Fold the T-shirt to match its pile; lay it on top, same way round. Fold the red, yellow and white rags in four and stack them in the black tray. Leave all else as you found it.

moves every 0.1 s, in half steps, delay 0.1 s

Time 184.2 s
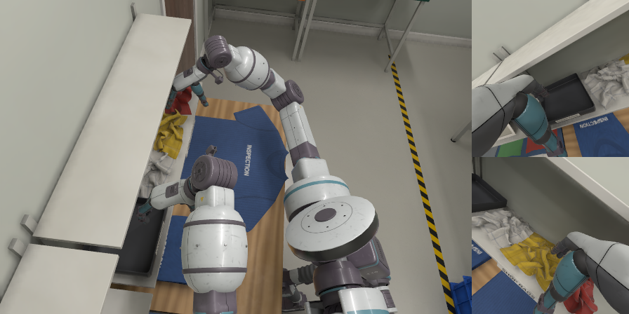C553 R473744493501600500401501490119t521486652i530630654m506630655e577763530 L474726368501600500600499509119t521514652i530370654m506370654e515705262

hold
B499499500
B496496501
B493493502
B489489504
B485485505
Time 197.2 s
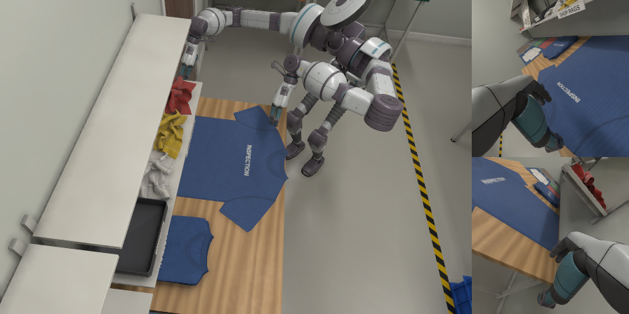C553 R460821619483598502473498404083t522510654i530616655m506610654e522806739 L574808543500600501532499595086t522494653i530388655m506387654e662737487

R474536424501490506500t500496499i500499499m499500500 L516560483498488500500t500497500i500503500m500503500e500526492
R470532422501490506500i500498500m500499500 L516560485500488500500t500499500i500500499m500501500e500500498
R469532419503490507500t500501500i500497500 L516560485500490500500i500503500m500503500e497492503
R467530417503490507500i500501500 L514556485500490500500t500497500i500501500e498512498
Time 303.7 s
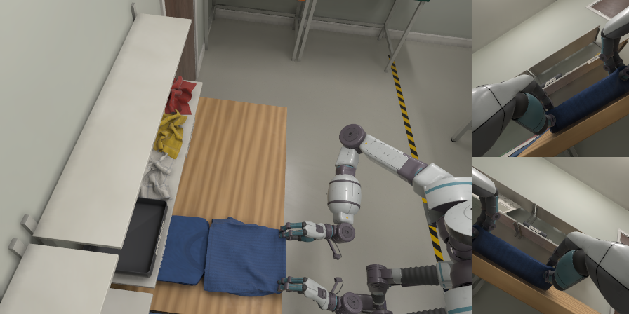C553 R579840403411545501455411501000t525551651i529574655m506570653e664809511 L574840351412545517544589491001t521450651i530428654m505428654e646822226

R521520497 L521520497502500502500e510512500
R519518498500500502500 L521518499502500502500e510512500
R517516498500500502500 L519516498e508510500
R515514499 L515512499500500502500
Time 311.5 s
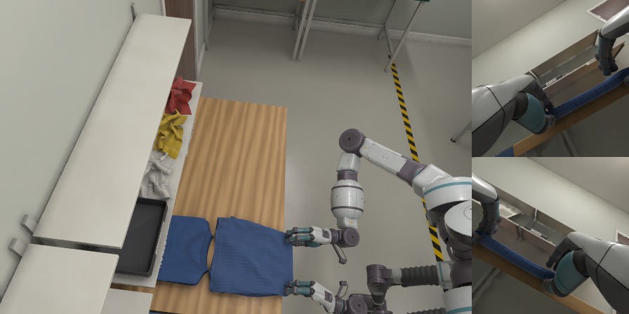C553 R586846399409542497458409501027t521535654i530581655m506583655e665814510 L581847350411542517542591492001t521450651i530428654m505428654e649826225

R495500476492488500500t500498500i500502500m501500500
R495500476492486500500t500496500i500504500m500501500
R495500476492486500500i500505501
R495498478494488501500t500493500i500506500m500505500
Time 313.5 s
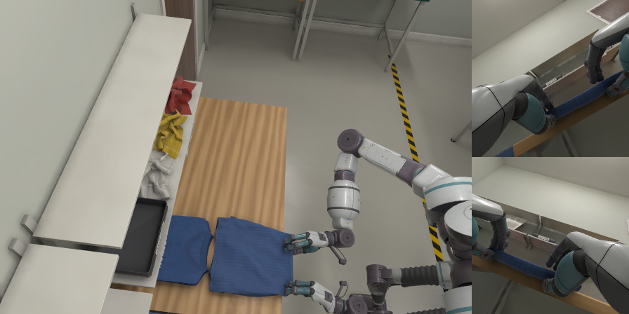C553 R583846390411540478458409504029t521534653i530582655m506583654e663813509 L581847350411542517542591492001t521450651i530428654m505428654e649826225

R498502500t500501500i500499500m500499500
Rt500502500i500498500m500497500
Rt500504499i500497499m500498500
Rt501514496i500491497m500495498
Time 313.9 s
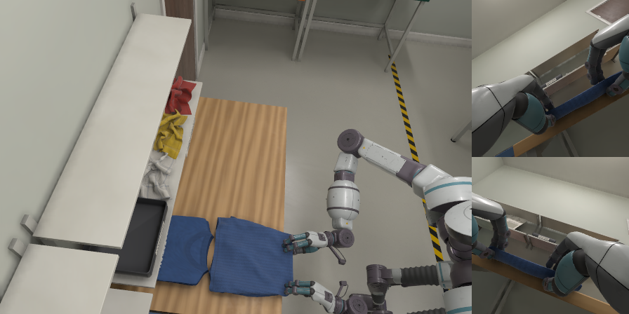C553 R583847390411540478458409504021t522537653i530579654m506580654e663813509 L581847350411542517542591492001t521450651i530428654m505428654e649826225

Rt500501500i500499500m500499500
Rt500501500i500500501
Rt500503500i500499500m500499500
Rt501513496i500492497m500495498
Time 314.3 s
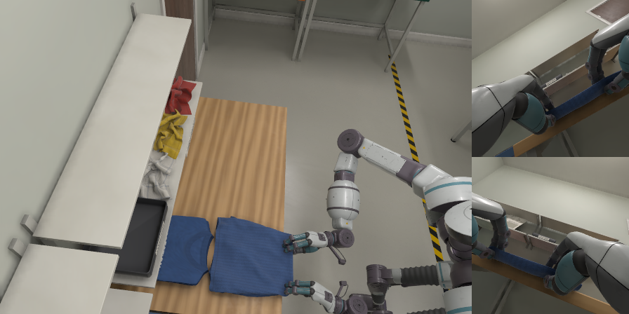C553 R583847390411540478458409504015t522542652i530576654m506578654e663813509 L581847350411542517542591492001t521450651i530428654m505428654e649826225

Rt502516495i500489497m500493498
Rt501514495i500491497m500494498
Rt501513495i499490497
Rt501514495i499490497m500495499
hold
Rt502515495i500489497m501494499
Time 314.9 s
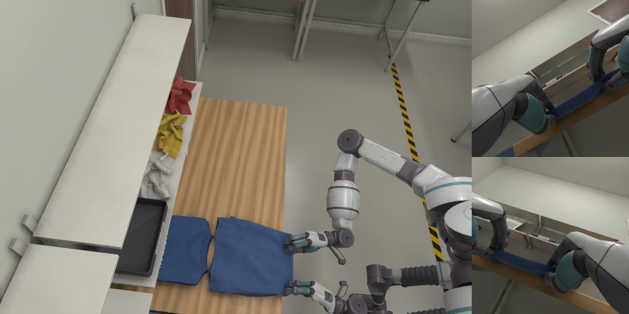C553 R583847390411540478458409504003t522549651i529571653m506573653e663813509 L581847350411542517542591492001t521450651i530428654m505428654e649826225

Rt502516494i500489496m501494498
Rt502517494i500488496m500493498
hold
hold
Rt502518493i500487495m501493497
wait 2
Lt502486495i499511496m501505498
Lt502490497i499509497m501504499
L502500498t502492498i499508498
Lt501498499i500504498m500501499
L500500500t501505501i500499500m500498500
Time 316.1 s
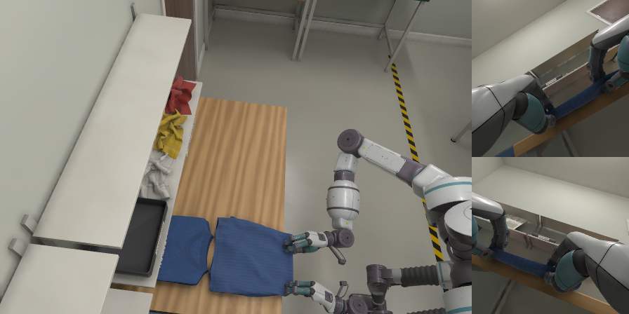C553 R583847390411540478458409504003t523548651i530570653m506572654e663813509 L581847350411542517542591492002t521451652i529428654m506428654e649826225

Lt500508501i500497500m500497500
Lt500507502
Lt500506501
Lt500504500i500497500m500497500
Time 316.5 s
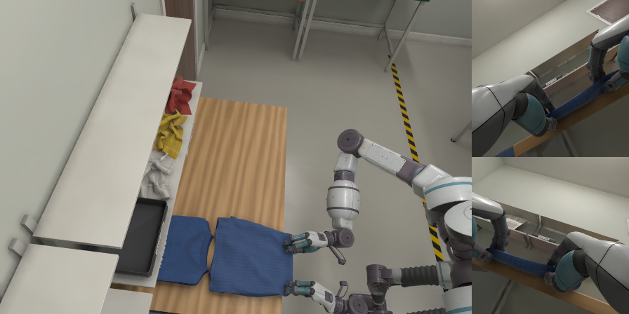C553 R583847390411540478458409504003t523548651i530570653m506572654e663813509 L581847350411542517542591492014t521459654i530425654m506425654e649826225

hold
hold
hold
Lt500503500i500497500m500497500
L500498500i500496500
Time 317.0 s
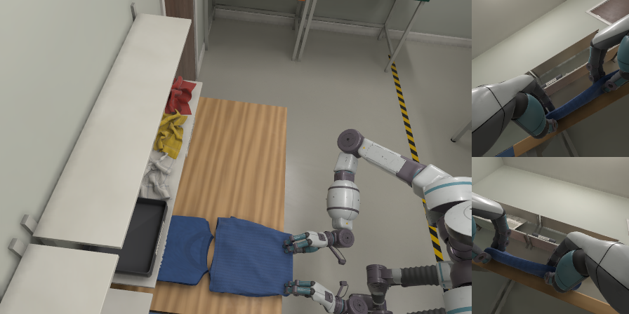C553 R583847390411540478458409504003t523548651i530570653m506572654e663813509 L581847350411542517542591492020t521462653i530422654m506422654e649826225

Li500497500m500497500
hold
Lt500503500i500497500m500497500
Lt500504500m500497500
L500500498
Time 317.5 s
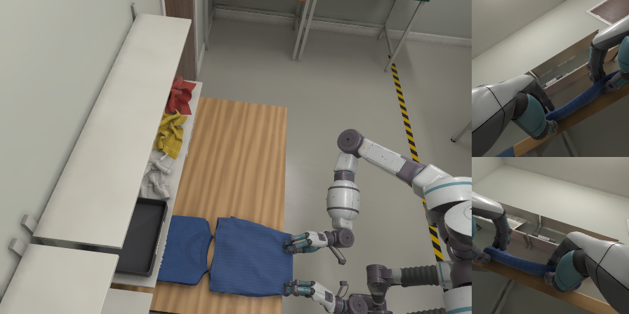C553 R583847390411540478458409504003t523548651i530570653m506572654e663813509 L581846350411542517542591492026t521465653i530419654m506419654e649826225

hold
L500500500t501503500i500497500m500497500
Lt501503500i500496500m500496500
Li500497500m500497500
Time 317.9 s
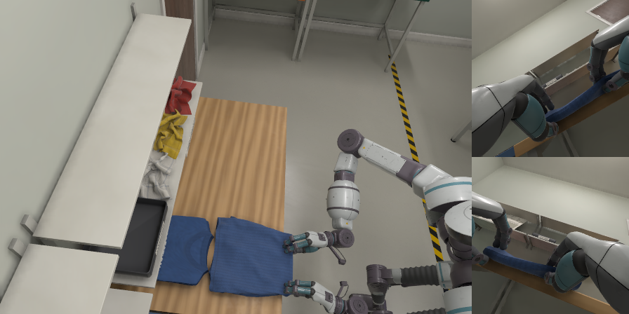C553 R583847390411540478458409504003t523548651i530570653m506572654e663813509 L581846350411542517542591492034t521469653i530415654m506415654e649826225

hold
Lt500503500i500497500m500497500
Lt500504500
hold
Li500499500m500499500
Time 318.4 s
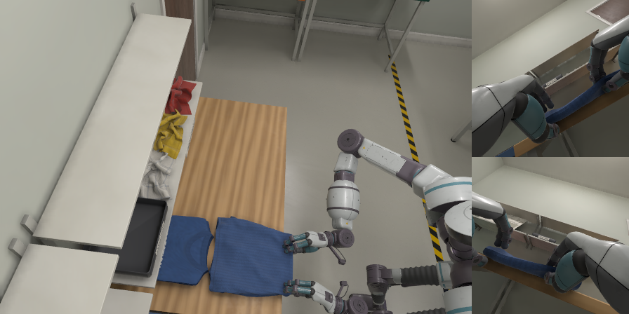C553 R583847390411540478458409504003t523548651i530570653m506572654e663813509 L581846350411542517542591492042t521473653i530411654m506410654e649826225

hold
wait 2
L500498502502502500500
L501498506502504500500
L499500512504506499500
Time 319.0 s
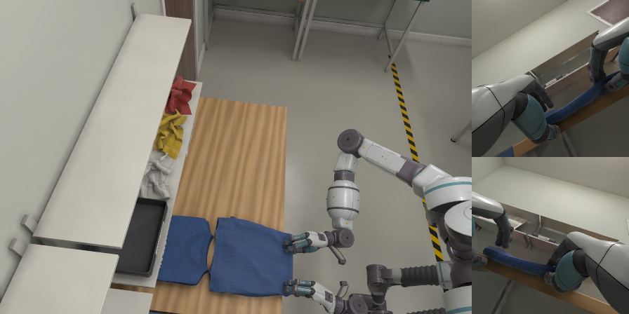C553 R583847390411540478458409504003t523548651i530570653m506572654e663813509 L581846350411542518541591492044t521474653i530410654m506410654e649826225

L500500518506508499500
L501500521506510499500
L501500523509512498500e493494503
L501500525509514498500
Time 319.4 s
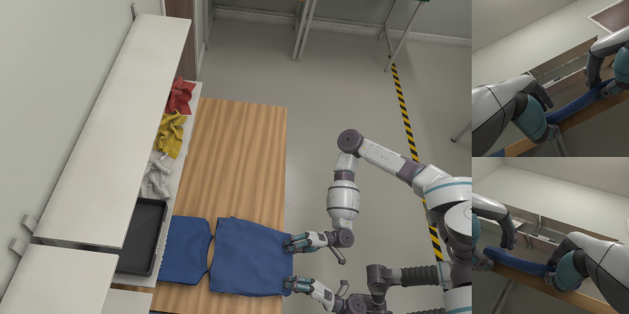C553 R583847390411540478458409504003t523548651i530570653m506572654e663813509 L581846355413542527542591494044t521474653i530410654m506410654e648826226

L499500522508514500500
L500500520508512500500
L500498518506510499500
L499500514504508499500
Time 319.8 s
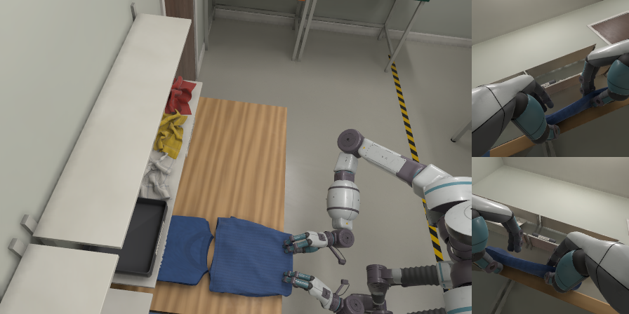C553 R583847390411540478458409504003t523548651i530570653m506572654e663813509 L581846360416541536542591495044t521474653i530410654m506410654e648826226

L500500510504506499500
hold
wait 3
L500500502t500498500i500502500m500502500
L498502502t500497500m500501500
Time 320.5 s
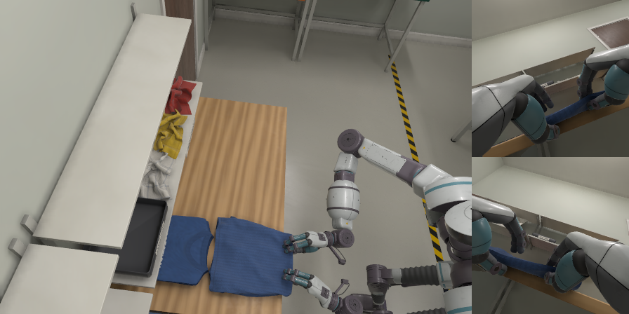C553 R583847390411540478458409504003t523548651i530570653m506572654e663813509 L581846362417540539542591496044t521474653i530410654m506410654e648826227

Lt501489498i500506499m500503499
L498502502t500498500i500502500m500502500
L498502502t500497500i500504500m500505500
L498504502t499500501
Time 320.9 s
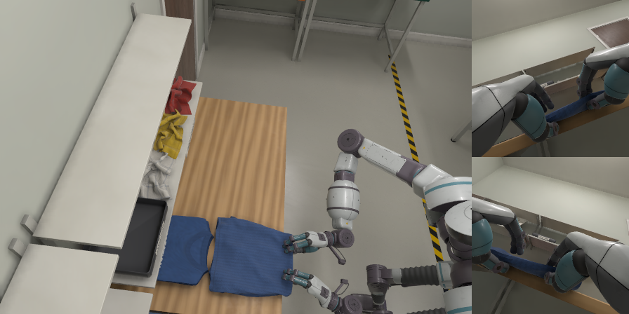C553 R583847390411540478458409504003t523548651i530570653m506572654e663813509 L581847362417540540542591496034t522468652i530414654m506413654e647826227

Lt499498500i500504500m500505500
L498502500t500497500i500504500m500504500
L498502500i500501500m500501500
L498502500t501488498i500506499m500503499
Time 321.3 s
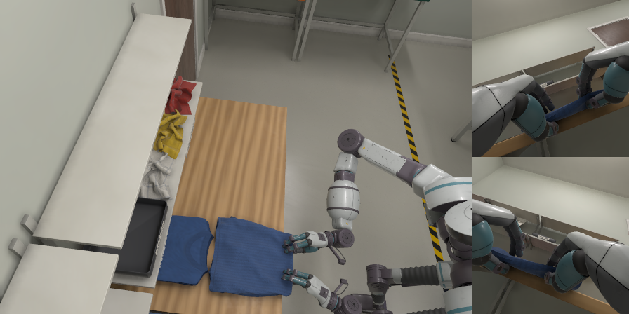C553 R583847390411540478458409504003t523548651i530570653m506572654e663813509 L580847362417540540542591496027t521466653i530419654m506419654e647826227

Lt502480495i500512497m500506498
Lt502478493i500514495m500508497
Lt501484494i500512496m500507498
Lm500505499
